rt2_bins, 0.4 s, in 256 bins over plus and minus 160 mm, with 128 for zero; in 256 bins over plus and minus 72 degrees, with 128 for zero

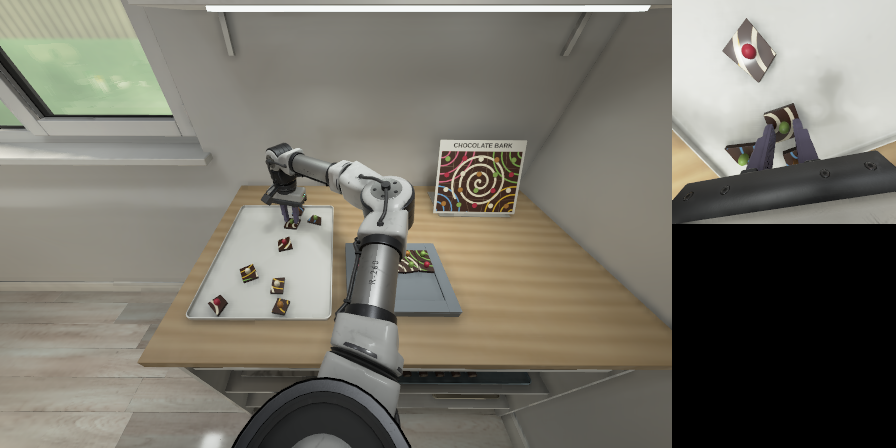R 854 57 33, 0 0 -100, 39 92 0, 25. Base. Head -8 42. Camera 253 -12 535, 74 -10 -67, -14 -99 0

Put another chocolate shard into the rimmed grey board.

0 128 128 124 129 128 128 234 128 128 128 128 128
